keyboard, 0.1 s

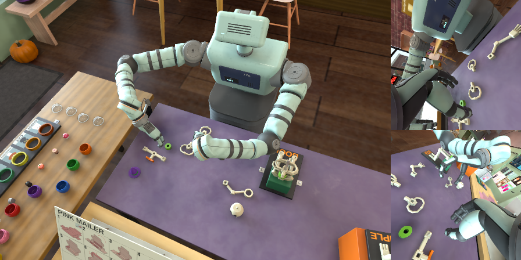R -223 948 599, 1 100 0, 72 0 -69, 21, tips 13 23 105, 18 57 106, 4 56 105. L -61 953 569, -31 95 4, -2 4 -100, 58, tips 12 -4 104, 18 -74 105, 3 -75 105. Base. Camera 1098, -6 82 56, 100 7 0

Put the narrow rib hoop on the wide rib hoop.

L> a5 f13 w12 e4 j1
